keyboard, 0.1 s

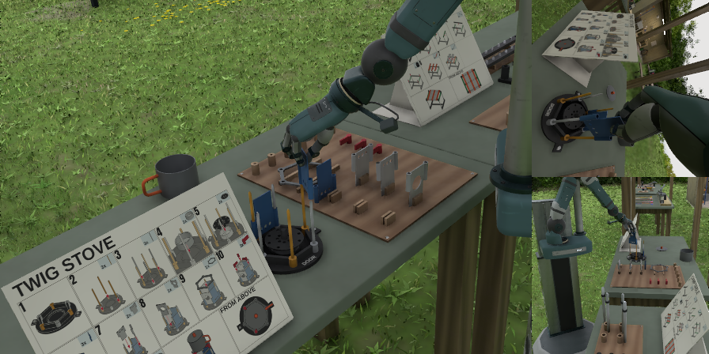R 18 541 1029, -18 90 40, -96 -7 -27, 0, tips 15 40 124, 20 52 125, 4 53 125. Base. Camera 737, -5 49 87, 100 10 0

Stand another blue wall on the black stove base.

> f4
